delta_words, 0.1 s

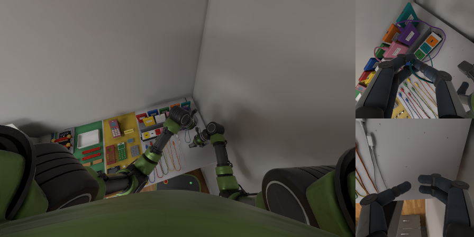R 137 878 258, -1 100 -2, 95 1 30, 13, tips 0 -15 129, 12 15 131, -12 15 131. L 43 733 380, -8 83 55, 77 40 -50, 0, tips 0 4 143, 12 -8 147, -12 5 142. Base. Head 3 62. Camera 953, 0 88 47, 100 0 0

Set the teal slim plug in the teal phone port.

R right 2 down 1 near 1 tipaway 1 open 1t500500500i500500501m500500501 L right 16 up 13 away 56 tipnear 7 ccw 7 tipleft 1t500468476i500532480m500518487 B500500500 E500500
